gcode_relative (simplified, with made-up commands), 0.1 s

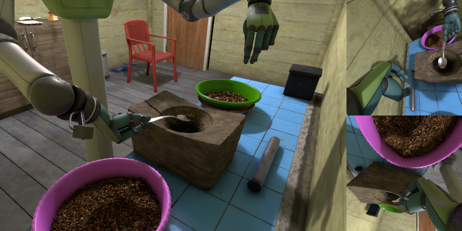R 642 -75 163, 8 100 -3, -15 -2 -99, 0, tips 16 40 124, 17 51 125, 6 45 63, -10 43 56, -22 42 51. L 713 218 306, 1 1 -100, -71 70 0, 23, tips 15 -28 125, 23 -66 126, 6 -66 125, -10 -40 66, -21 -39 59. Camera 1055 -327 448, -67 56 -48, 62 78 4

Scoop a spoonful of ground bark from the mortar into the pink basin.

T1 G91 G1 X-0.5 Y-5.0 Z5.3 A2.3 B-0.1 C-0.5 S0.3
T2 G91 G1 X0.0 Y0.0 Z0.0 A0.0 B0.0 C0.0 S23.2
